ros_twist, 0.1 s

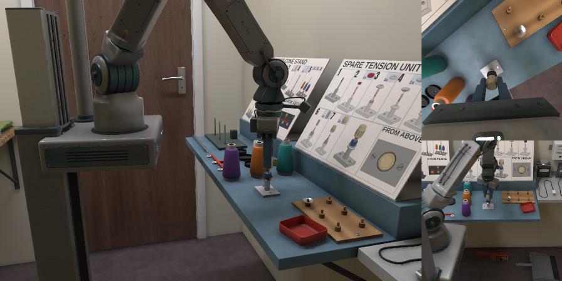R 462 -182 87, 0 0 -100, -31 -95 0, 24. Base. Camera 255 -1034 365, 7 97 -25, 100 -7 -1

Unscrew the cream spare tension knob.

twist: {linear: {x: 0.000, y: 0.000, z: 0.000}, angular: {x: 0.00, y: 0.00, z: -0.03}}
gripper: {position: 0.038}
cmd_vel: {linear: {x: 0.000, y: 0.000}, angular: {z: 0.00}}
